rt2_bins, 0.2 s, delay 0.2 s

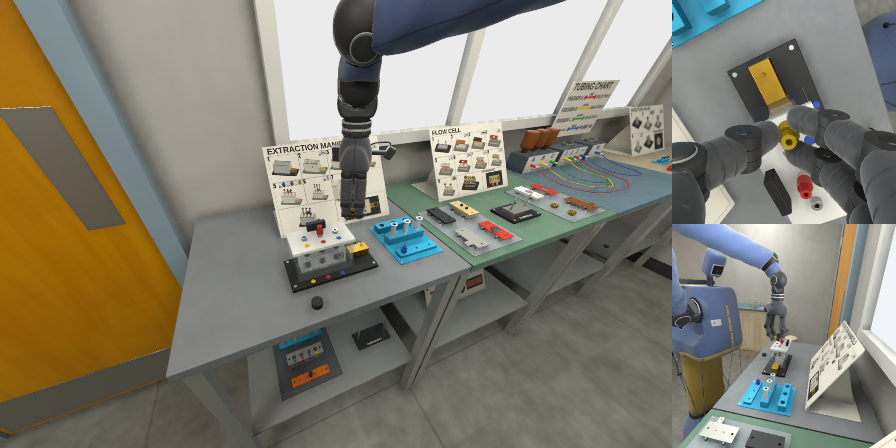R 632 -59 1085, 0 0 -100, -99 13 0, 4, tips 0 -15 176, 15 11 178, -15 12 178. Base. Head -1 34. Camera 144 -6 1376, 82 -2 -57, -2 -100 0

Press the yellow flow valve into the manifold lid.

0 120 163 129 129 129 161 255 128 128 128 128 128 128 128 128 128 128 128 128 128 128
